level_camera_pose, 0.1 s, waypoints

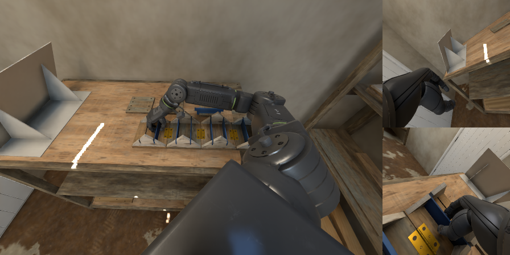R -140 481 386, -3 100 -1, -98 -3 -22, 14, tips 14 26 104, 18 54 105, 5 52 105, -10 53 102, -23 54 91. L -527 334 -51, -12 97 22, 47 26 -84, 12, tips 12 -22 104, 12 -57 105, 5 -37 62, -8 -34 56, -18 -33 50. Base. Head -44 50. Camera 526, 0 77 64, 100 0 0
R465620346497600499402497478014t500500500i500500500m500500500r500500500l500500500 L368583237488597522547526416012t500500500i500500500m500500500r500500500l500500500 B500500500 E500500

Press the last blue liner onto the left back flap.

R466606347498600499402498478014t500499500i500499500m499500500r501500500l499500500 Lm499500500 B500500501 E502500
